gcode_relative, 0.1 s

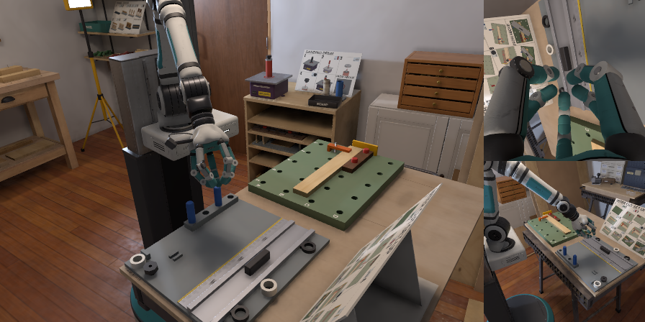R 539 -212 1064, 58 -25 -77, -23 86 -45, 25, tips 0 -25 144, 17 -6 142, 11 15 142, -11 14 142, -17 -6 142. Base. Camera 1155 -700 1523, -65 60 -46, 70 72 -5

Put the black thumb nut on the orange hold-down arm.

G91 G1 X-6.7 Y-27.5 Z-1.9 A-0.6 B2.9 C-0.1 S45.3
